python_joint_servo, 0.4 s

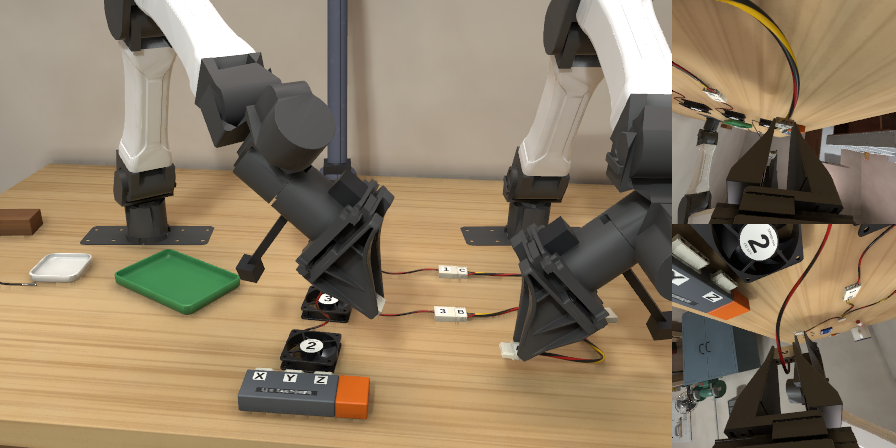R joints 35 21 98 20 59 -25, 412 36 889, 17 75 -64, -96 28 7, 23. L joints 1 28 92 66 44 -94, 425 201 845, -9 -71 -69, 100 -7 -5, 22. Camera 1000 4 1240, -91 -1 -41, -1 100 0
right.servo_j([0.614, 0.367, 1.702, 0.346, 1.031, -0.429])
right.gripper.move(0.023)
left.servo_j([0.022, 0.489, 1.600, 1.152, 0.773, -1.636])
left.gripper.move(0.022)

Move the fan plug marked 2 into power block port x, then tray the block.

right.servo_j([0.614, 0.367, 1.702, 0.359, 1.034, -0.429])
right.gripper.move(0.013)
left.servo_j([0.023, 0.494, 1.602, 1.144, 0.801, -1.631])
left.gripper.move(0.012)
